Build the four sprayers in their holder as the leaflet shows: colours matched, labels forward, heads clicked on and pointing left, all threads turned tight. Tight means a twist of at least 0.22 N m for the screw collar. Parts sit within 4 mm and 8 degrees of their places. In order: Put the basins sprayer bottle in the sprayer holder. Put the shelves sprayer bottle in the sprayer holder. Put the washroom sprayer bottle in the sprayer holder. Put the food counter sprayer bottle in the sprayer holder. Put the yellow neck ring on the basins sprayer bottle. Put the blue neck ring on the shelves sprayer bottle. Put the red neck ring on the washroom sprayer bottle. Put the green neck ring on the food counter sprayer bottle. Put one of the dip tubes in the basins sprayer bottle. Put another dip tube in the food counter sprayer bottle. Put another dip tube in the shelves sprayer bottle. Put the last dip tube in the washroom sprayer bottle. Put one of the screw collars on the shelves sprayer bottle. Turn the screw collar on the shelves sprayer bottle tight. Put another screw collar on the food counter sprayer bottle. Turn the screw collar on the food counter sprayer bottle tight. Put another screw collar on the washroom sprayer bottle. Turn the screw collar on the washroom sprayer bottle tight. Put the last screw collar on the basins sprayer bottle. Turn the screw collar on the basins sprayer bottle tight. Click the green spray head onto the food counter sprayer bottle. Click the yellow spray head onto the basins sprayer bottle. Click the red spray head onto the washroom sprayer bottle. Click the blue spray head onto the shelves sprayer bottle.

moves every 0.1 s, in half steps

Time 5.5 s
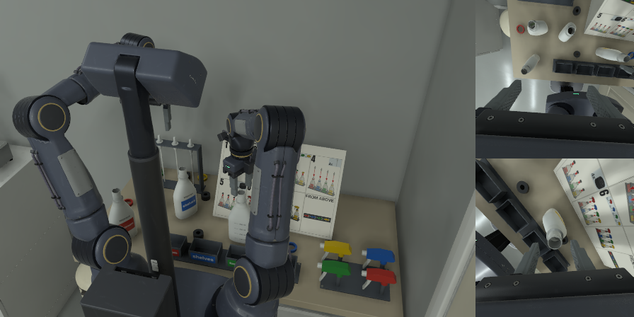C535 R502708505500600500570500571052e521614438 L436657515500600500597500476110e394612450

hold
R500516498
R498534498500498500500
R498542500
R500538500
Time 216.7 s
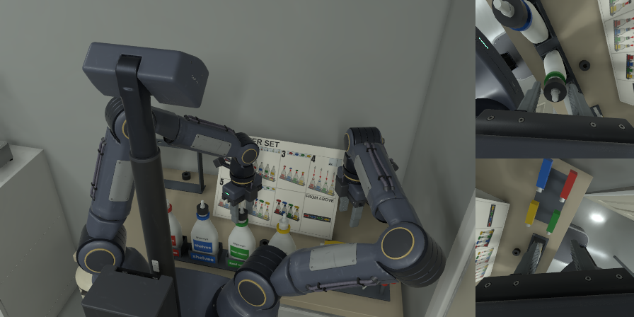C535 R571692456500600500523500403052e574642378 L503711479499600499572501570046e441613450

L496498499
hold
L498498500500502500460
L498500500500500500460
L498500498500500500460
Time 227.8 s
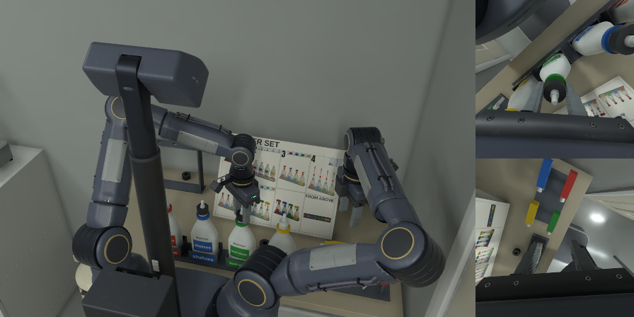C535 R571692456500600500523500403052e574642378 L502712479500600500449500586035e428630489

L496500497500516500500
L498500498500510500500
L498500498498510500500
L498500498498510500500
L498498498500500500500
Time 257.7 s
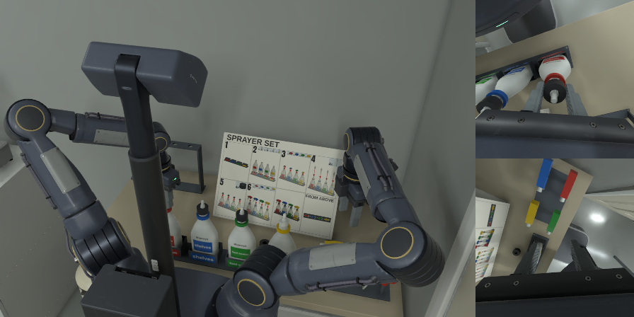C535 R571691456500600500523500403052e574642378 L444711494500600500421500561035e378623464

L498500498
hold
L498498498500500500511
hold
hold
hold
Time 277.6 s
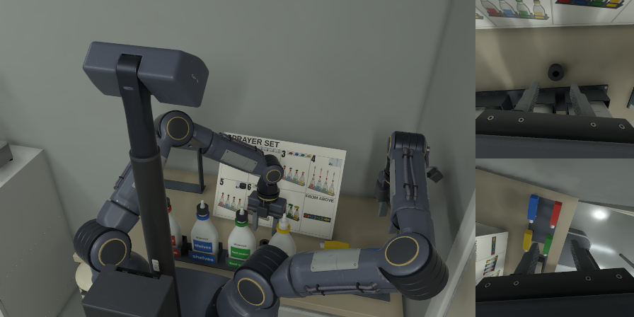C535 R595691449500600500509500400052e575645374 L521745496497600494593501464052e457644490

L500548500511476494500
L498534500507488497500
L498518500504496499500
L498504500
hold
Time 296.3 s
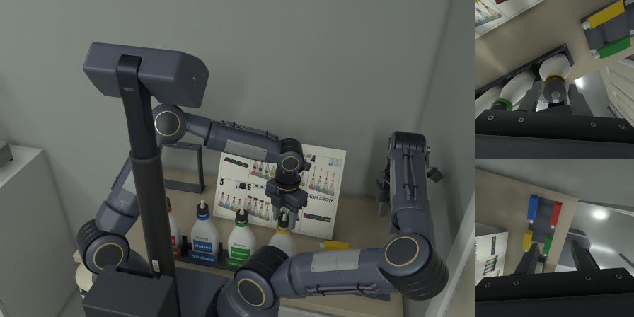C535 R595691449500600500509500400052e575645374 L532711472500600500577500436046e457631475

L498498500500386500500
L498500500500388500500
L498498498502392500500
L496498497502424500500
L496498497500470500500
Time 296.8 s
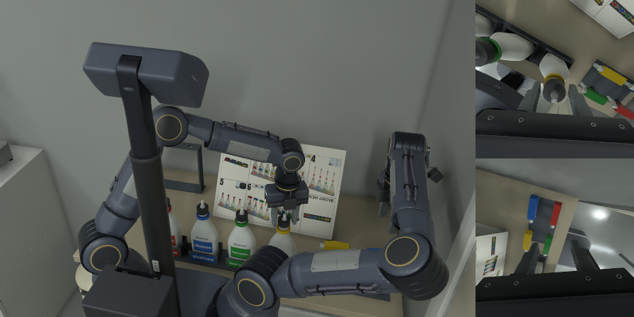C535 R595691449500600500509500400052e575645374 L532711472500600500598500518046e458627467

hold
hold
L498500500500500498460
L498498500500500498460
L496498499500500500460
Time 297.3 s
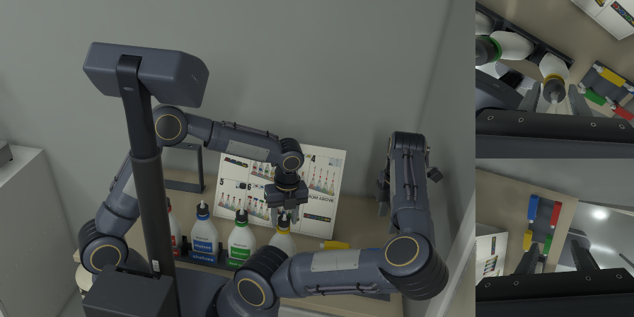C535 R595691450500600500509500400052e575645374 L532711472500600500598500518046e458627467

hold
L498500498500500500460
hold
L498498498500504500500
L496500497500540500500
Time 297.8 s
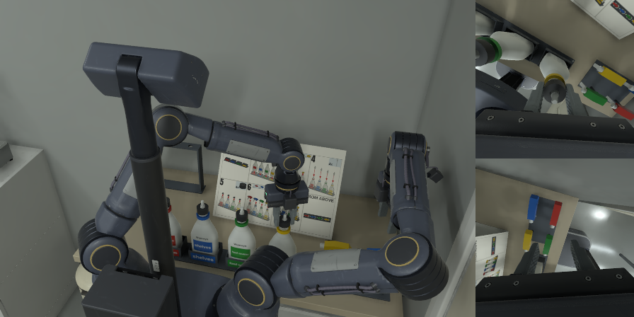C535 R595691450500600500509500400052e575645374 L532711472500600500599500513034e458627467

L496500499500584500500e496514530
L496500499500608500500
L496500499500614500500
L496500497500614500500
L498500498500614500500
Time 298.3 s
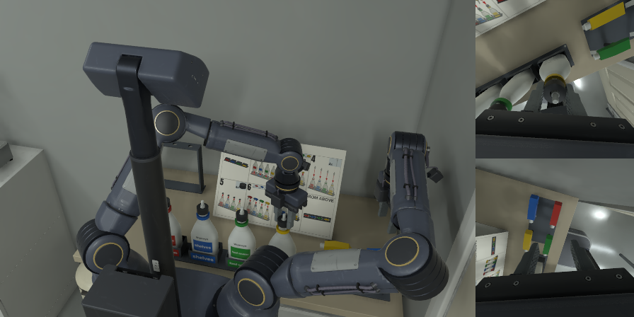C535 R595691450500600500509500400052e575645374 L532711472500600500563500422034e456631475

L498500498500612500500e501524533
L496500497500612500500
L496500499500612500500
L496500499500614500500
L498500500500612500500
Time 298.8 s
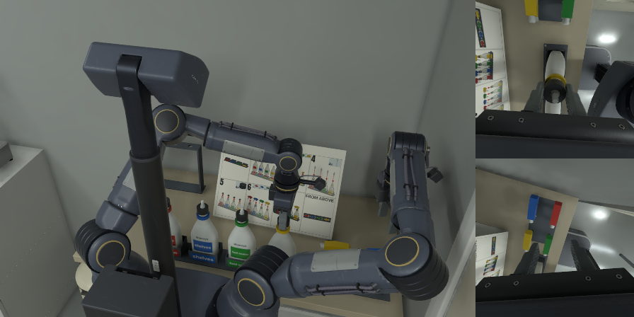C535 R595691449500600500509500400052e575645374 L532711472500600500461500408034e456637483

L498500498500614500500e504530527
L496500497500612500500
L496500499500612500500
L496500499500614500500
L498500498500616500500e507530521
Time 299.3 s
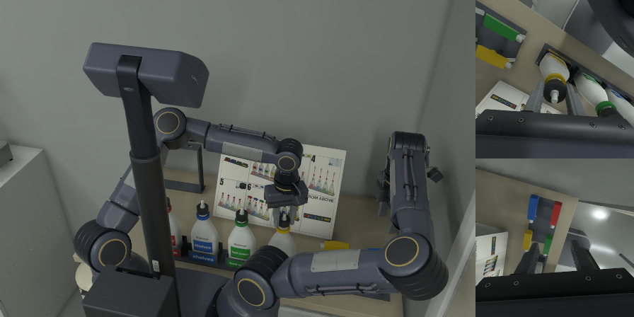C535 R595691449500600500509500400052e575645374 L532712472500600500400500491034e456643489

L498500498500612500500
L498500500500614500500
L496500499500612500500
L496500497500614500500e506528517
L498500498500614498500
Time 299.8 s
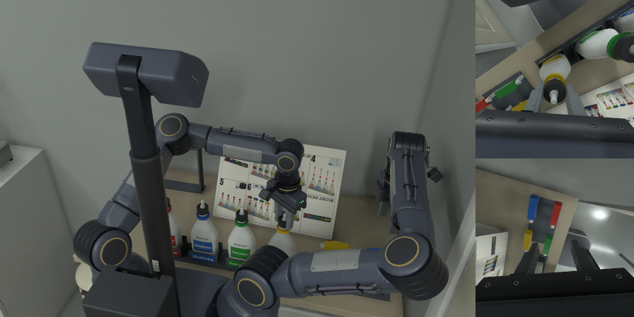C535 R595691450500600500509500400052e575645374 L532712472500600500445500583034e457651494

L498500500500608498500
L498500500500576500500
hold
hold
L496500497502500498500
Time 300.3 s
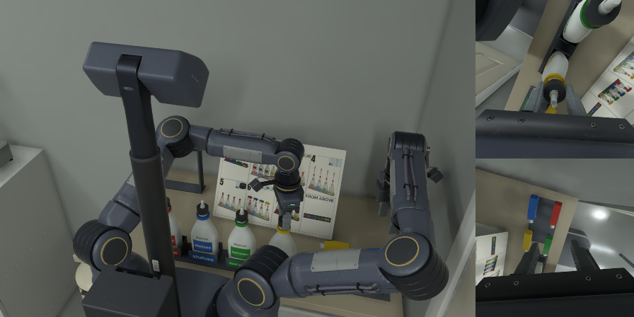C535 R595691450500600500509500400052e575645374 L532712472500600499485501599034e457654496

hold
hold
L498498500500500500512
hold
hold
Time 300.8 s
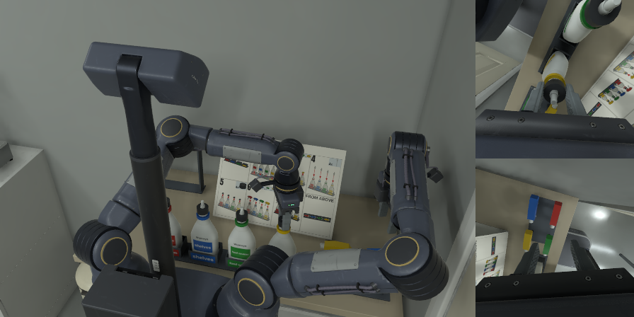C535 R595691450500600500509500400052e575645374 L532712472500600500486500599034e457653496

hold
hold
hold
L498500500500498500500
L498500500500464500500e502500498
L498498498500420500500
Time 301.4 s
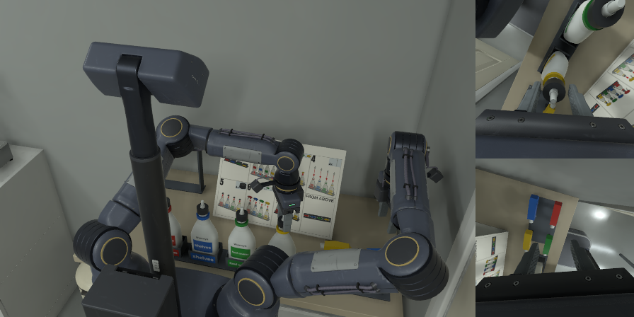C535 R595691450500600500509500400052e575645374 L532712472500600500475500597046e457653496

L496498497500396500500
L496498497500392500500e498478486
L498498498500392500500
L498498498500390500500
L496498499502392500500e500478484
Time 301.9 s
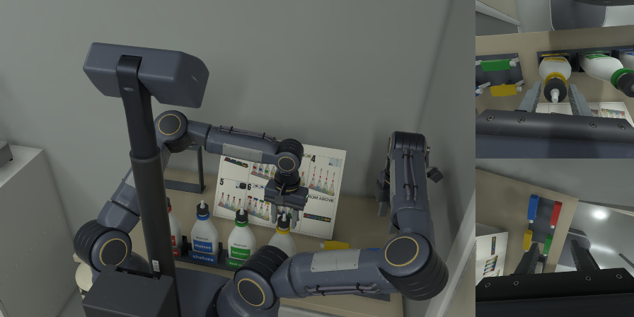C535 R595691450500600500509500400052e575645374 L532712472500600500404500529046e456647492

L496498499502394500500
L498498500500394500500
L498498498500392500500
L496498497500394500500e503482482
L498498498500392500500
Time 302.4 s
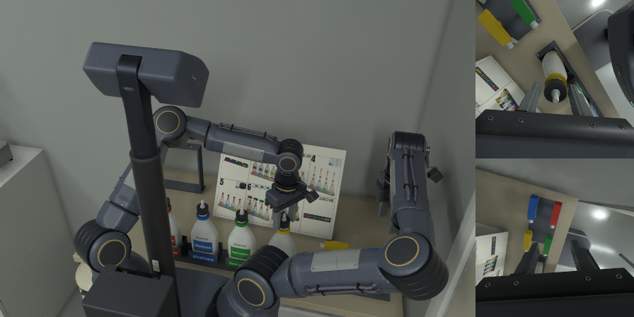C535 R595691449500600500509500400052e575645374 L532712472500600500425500434046e456640487

L498500500500392500500
L498498500500392500500
L496498497500392500500
L496498497500392500500e501484478
L496500497500392500500
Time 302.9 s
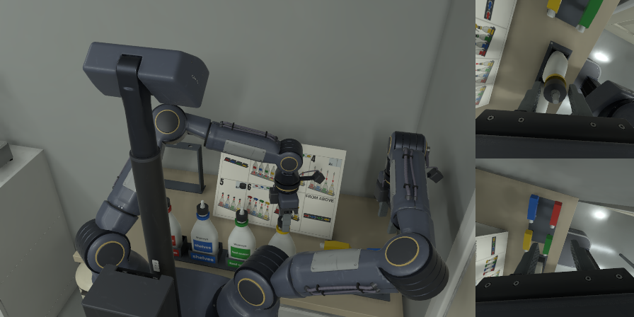C535 R595691449500600500509500400052e575645374 L532712472500600500518500402046e456635480

L498498500500390500500
L498498500500394500500
L498498498500392500500
L496498497500392500500e506486475
L496498499502394500500
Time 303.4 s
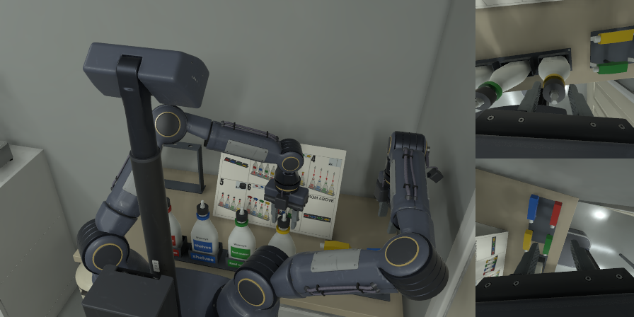C535 R595691449500600500509500400052e575645374 L532712472500600500593500465046e457630472

L496500499500428500500
L498498498500472500500
hold
L498498498500500500500
hold
L496500499500500500460
L496500499500500500460
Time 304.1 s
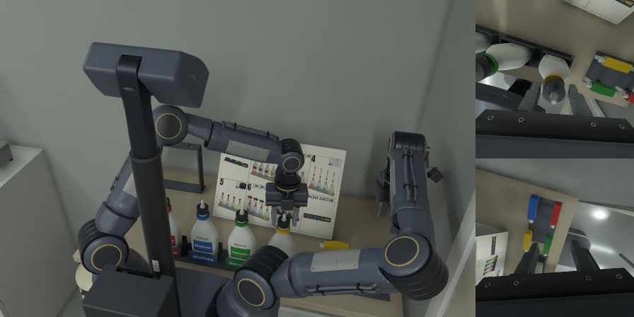C535 R595691450500600500509500400052e575645374 L532712472500600500600500496046e458628470

L496498499500500500460
hold
L498498498500500498461
hold
L498498498500504500500
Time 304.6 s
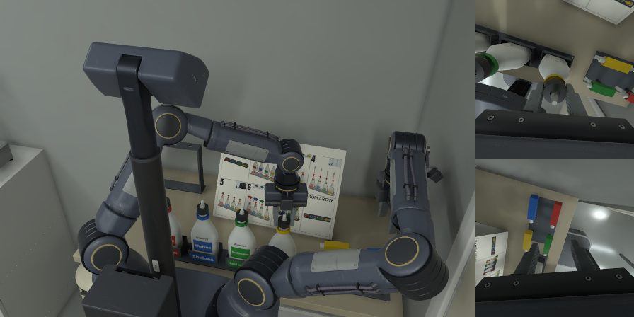C535 R595691450500600500509500400052e575645374 L532712472500600500600500496035e457628470

L498498498500538500500
L496500497500580500500
L496500499500602500500
L496500499500608500500e497520534
L498500500500606500500
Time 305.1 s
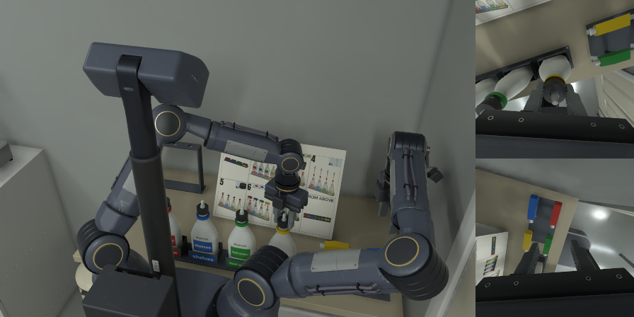C535 R595691450500600500509500400052e575645374 L532712472500600500573500432035e457631475

L498500498500606500500
L496500497500610500500
L496498497500608500500
L496498499498606500500e500526530
L498500500498608500500
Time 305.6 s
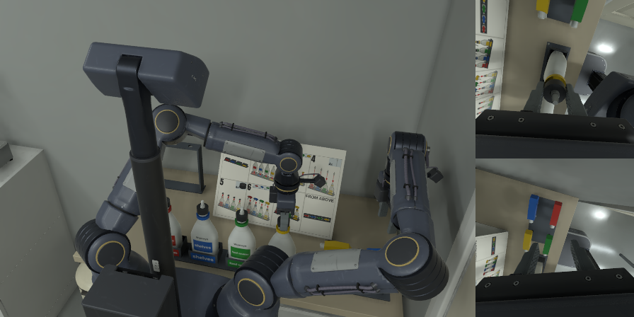C535 R595691449500600500509500400052e575645374 L532712472500600500480500402035e456637483

L498500498500608500500
L498500498500610500500
L496500497500606500500e502526525
L496498499500610500500
L496498499500608500500
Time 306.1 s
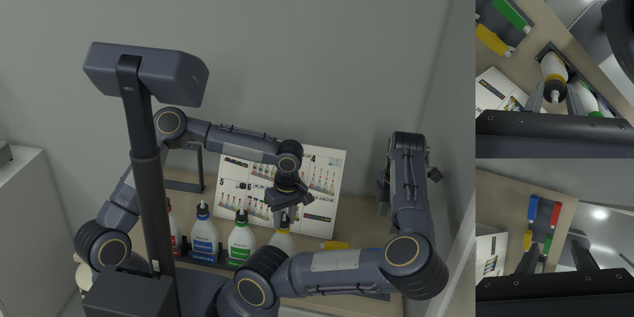C535 R595691450500600500509500400052e575645374 L532712472500600500406500466035e456643489

L498498500500608500500
L498500498500608500500e505528519
L498500498500604500500
L498500498500590500500
L498500500500572498500
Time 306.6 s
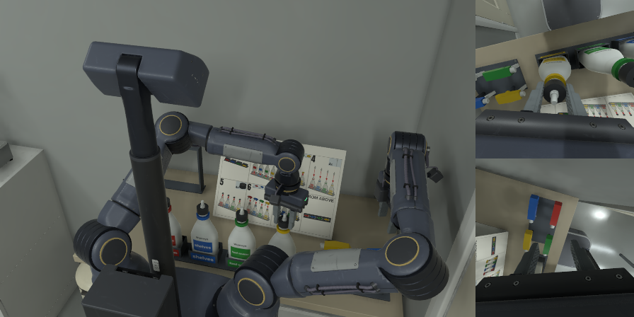C535 R595691450500600500509500400052e575645374 L532712472499600500419499559035e457649493

L496500499500550498500
L496498499500534500500
L498498498500528500500e503512505
L498498498500526500500
L498498498500526500500
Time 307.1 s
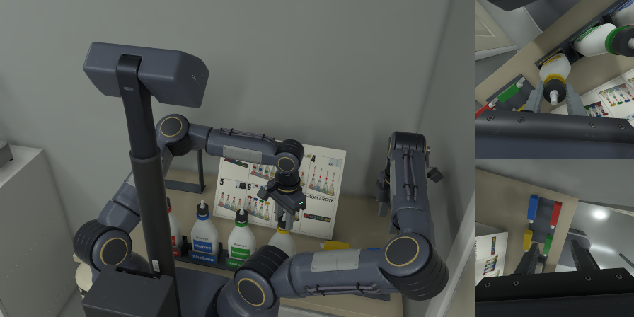C535 R595692450500600500509500400052e575645374 L532712472500600500445500583035e457652495

L498500500500526498500
L498500500500526498500
L498500500500526500500
L498500500500522500500
L498498498500494500500
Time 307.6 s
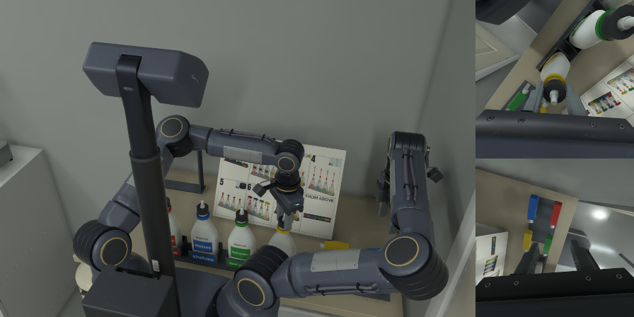C535 R595691449500600500509500400052e575645374 L532712472500600500464500593035e457653496

hold
hold
hold
hold
L496498499500492500500
L496498499500484500500
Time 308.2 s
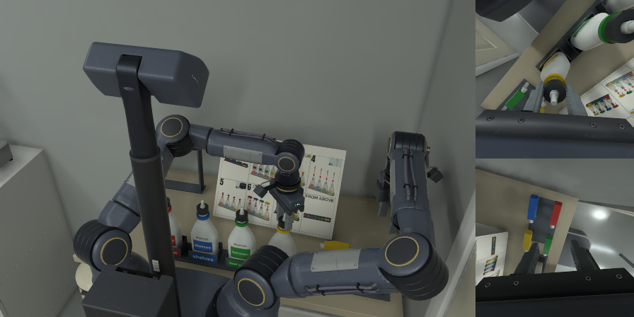C535 R595691450500600500509500400052e575645374 L532712472500600500457500590035e457652495

hold
hold
hold
L498500498500500498517
hold
hold
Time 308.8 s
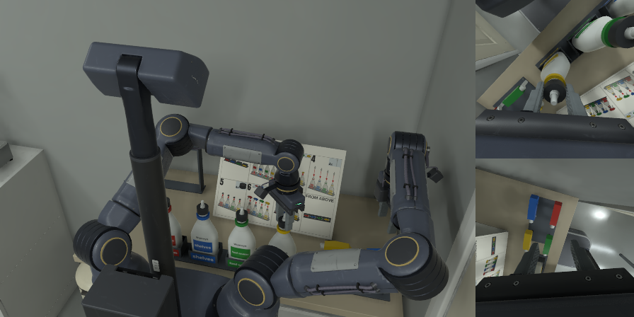C535 R595691450500600500509500400052e575645374 L532712472500600500452500588035e457652495

hold
hold
hold
R499494506500498500500 L496488499
R503488521500496500500 L496472499
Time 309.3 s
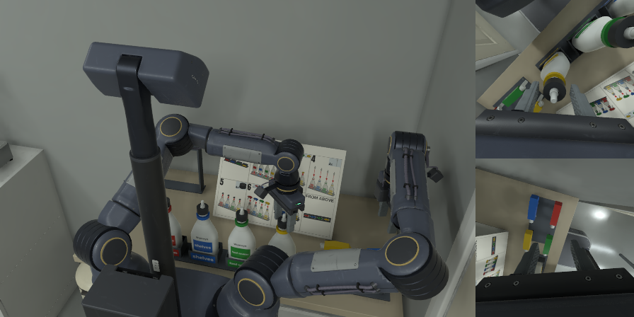C535 R595691450500600500510500400052e575645375 L532712472500600500452500588052e457652495

R508480542500492500500 L498454498500498500500
R515472565500488500500e525492566 L500436498
R522466586500484498500e519482590 L507436495500488502500
R524460599500482498500e515482605 L516456490500472502500
R524456597502482498500 L524476485500458502500
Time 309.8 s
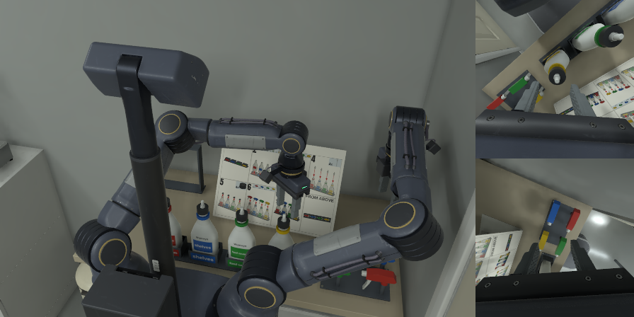C535 R600684470500600500522500402052e580641396 L534698471499600499443500582052e459646490

R523460588502482500500 L531490482497448504500
R518470571500486500500 L533500481497442504500e540510474
R509480550500490498500 L533504483497442504500
R504488527 L531508482496442501500
L531512482496440501500
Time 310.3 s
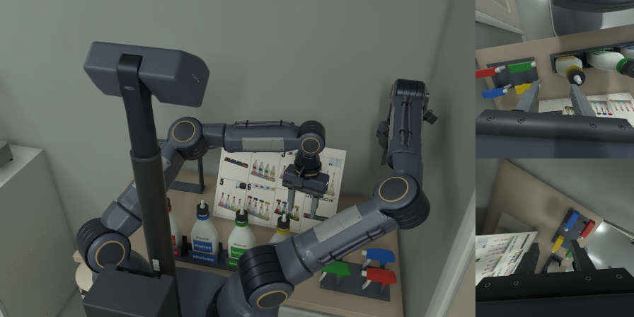C535 R604677487500600500533500406052e583644416 L544698467498600495409500542052e468648483

L529516484498440502500
L529518484498442500500
L531522484496442499500
L530524486496442499500
L530526486496442497500e520518491
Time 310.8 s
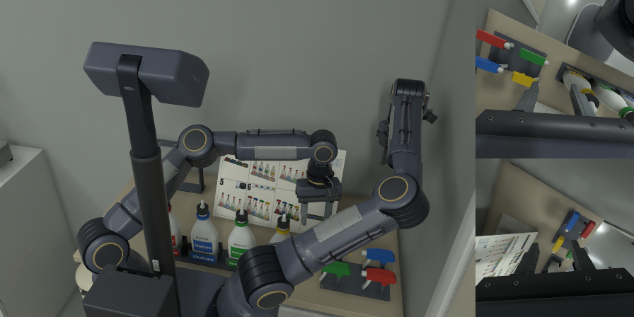C535 R604677487500600500533500406052e583644416 L553704463501600491401499486052e475650478

L529528484496442497500e519518493
L531532484496440497500e520518489
L531536484496440497500
L530538486496442497500
L530542486498442498500
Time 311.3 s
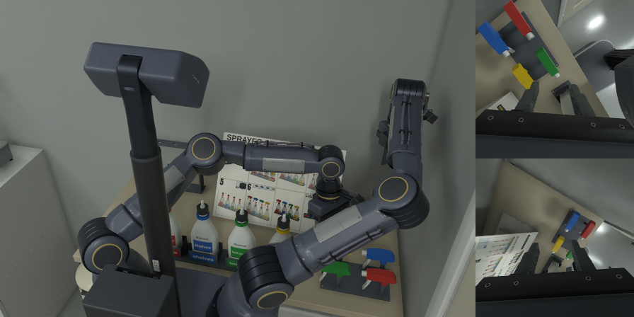C535 R605676487500600501533500406052e583644416 L562713459508599490424500435052e479655475

L530544488499442496500
L530552486499440496500
L528556488499444496500
L528558488499452496500
L522552491498466498500
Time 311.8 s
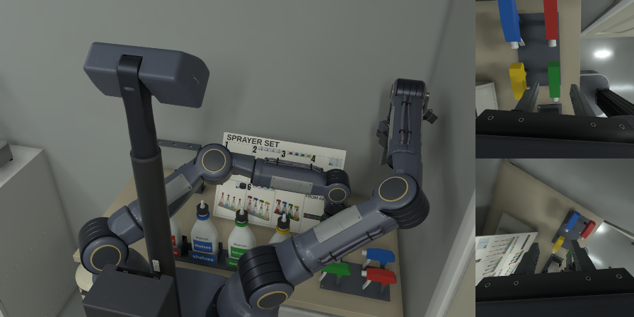C535 R605676487500600501533500406052e583644416 L571728456515599495466500406052e485660470

L511540496498482498500
L505526497500492498500
hold
hold
hold
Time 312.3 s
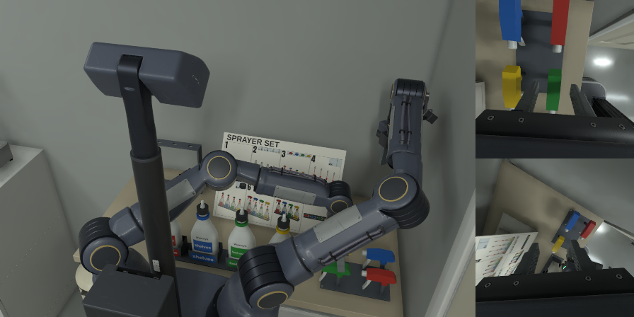C535 R604676487500600501533500406052e583644416 L573735456516599496475500403052e487663469

hold
L500516498
L502532498e510528503
L505538497
L504534499500498498500
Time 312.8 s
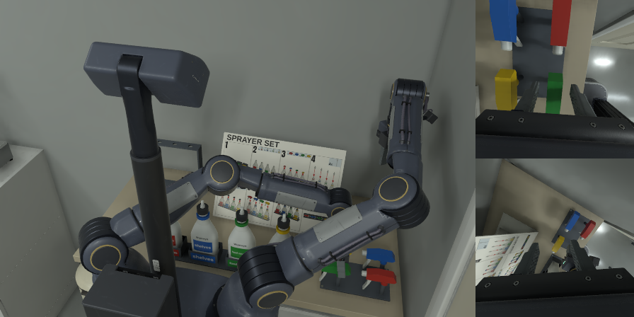C535 R605677487500600500533500406052e583644416 L574741456516599495475500403052e488667469

L502518498
L498504500
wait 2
L498498498500500500460
L498498498500500500460
L496498497500500500460
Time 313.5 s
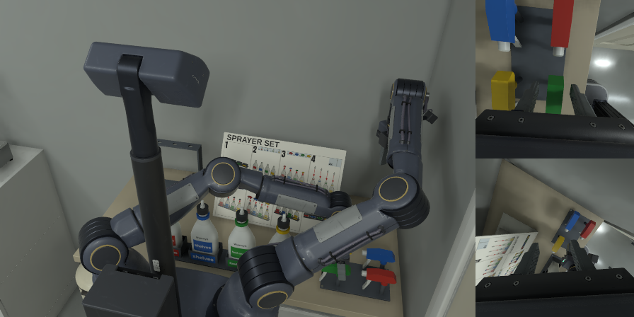C535 R605677487500600501533500406052e583644416 L575743456517599496476500403052e489668469

hold
L498498500500500500460
L498498500500500500467
hold
hold
L498496498
